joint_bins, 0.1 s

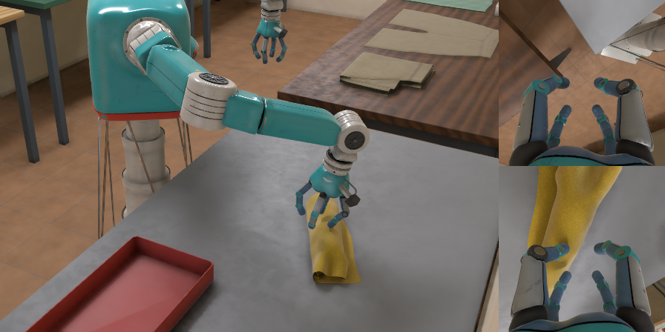R joints 34 90 -46 82 -82 88 33, 348 -602 80, -22 5 -97, -81 55 22, 52, tips 0 -33 123, 33 0 123, 0 32 123, -33 0 123. L joints 77 58 -70 112 -89 88 -51, 420 207 145, -2 0 -100, -51 -86 1, 52, tips 0 32 123, 33 0 123, 0 -33 123, -32 0 123. Torso joints 435. Base. Camera -27 -1663 849, 18 85 -50, 98 -19 2

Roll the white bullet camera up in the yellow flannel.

128 128 128 127 128 128 128 105 128 128 128 128 128 128 128 128 128 128 128 128 128 128 128 128 128 128 128 105 128 128 128 128 128 128 128 128 128 128 128 128 128 128 128 128
